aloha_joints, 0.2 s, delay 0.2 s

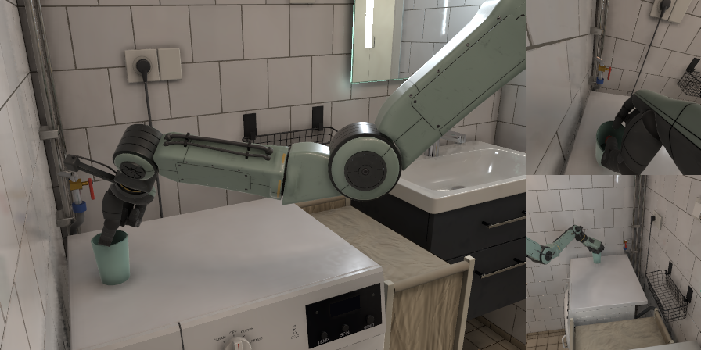R joints -58 38 60 -33 -71 88, 557 592 91, 13 37 -92, 95 -32 0, 10, tips 23 35 129, 24 74 131, 8 54 78, -14 50 70. Torso joints 716. Camera -280 619 474, 87 -38 -32, -40 -91 -3
[-1.020, 0.661, 1.052, -0.583, -1.238, 1.540, 0.08, 0.023, 0.035, 0.129, 0.024, 0.074, 0.131, 0.008, 0.054, 0.078, -0.014, 0.050, 0.070, 0.716]

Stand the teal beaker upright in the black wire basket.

[-1.020, 0.660, 1.085, -0.579, -1.258, 1.502, 0.18, 0.023, 0.029, 0.129, 0.023, 0.083, 0.131, 0.008, 0.054, 0.085, -0.014, 0.049, 0.078, 0.716]
